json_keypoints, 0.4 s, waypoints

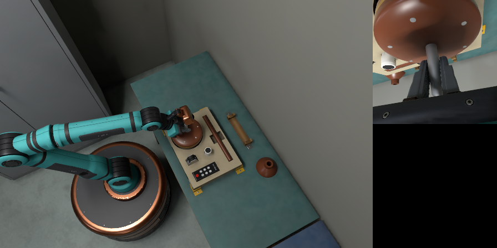R 464 -77 974, 63 -11 -77, 18 98 0, 17. Camera 276 -624 2209, 14 41 -90, 91 -42 -5
{"arm": {"points": [388.0, -63.3, 1066.4, 460.5, -95.2, 974.4, 467.2, -59.0, 974.5]}}

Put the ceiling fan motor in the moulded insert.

{"arm": {"points": [387.1, -61.9, 1057.7, 460.7, -86.9, 965.8, 464.5, -67.3, 965.7]}}
